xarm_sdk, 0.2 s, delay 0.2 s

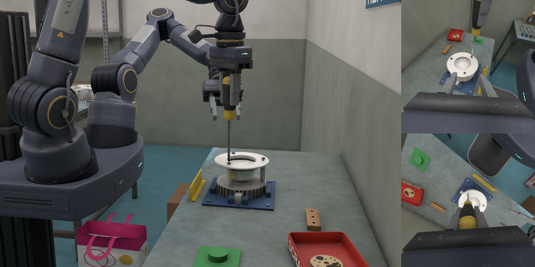R 431 -24 251, 1 0 -100, -65 76 0, 29. L 405 129 182, 22 -79 -57, -96 -27 0, 52. Base. Camera 543 -1013 415, -17 95 -24, 98 18 0
right.set_servo_cartesian([430.7, -23.8, 251.3, -179.9, 0.4, -139.7])
right.set_gripper_position(222)
left.set_servo_cartesian([404.8, 128.8, 182.0, -180.0, -55.1, -74.6])
left.set_gripper_position(404)
base.move(0.0, 0.0, 0.0)

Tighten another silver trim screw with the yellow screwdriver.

right.set_servo_cartesian([431.4, -23.9, 251.7, -180.0, 0.2, -84.0])
right.set_gripper_position(0)
left.set_servo_cartesian([404.8, 128.8, 181.8, -180.0, -55.1, -74.6])
